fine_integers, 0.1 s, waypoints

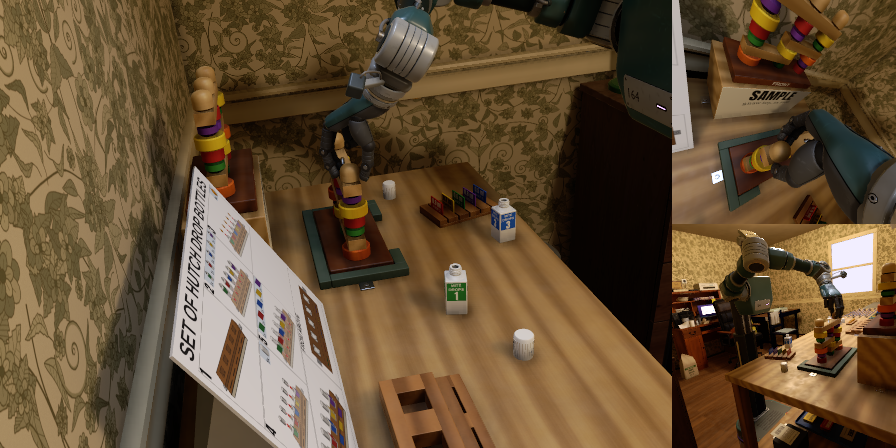R 585 -27 179, 1 1 -100, 70 -71 0, 35, tips 14 22 124, 24 72 125, 6 71 125, -10 43 57, -22 42 51. Base. Camera 712 920 572, -9 -89 -45, -98 15 -10
58508,-2673,17852,-29048,-11928,-223,3455,1351,2200,12430,2413,7204,12514,566,7106,12498,-1015,4260,5651,-2220,4175,5118,0,0,0

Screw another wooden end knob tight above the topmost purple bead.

58534,-2747,17878,-20519,-23826,-93,4038,1398,1964,12430,2412,7455,12512,666,7387,12500,-1013,4089,6288,-2161,4003,5589,-51,-79,-2
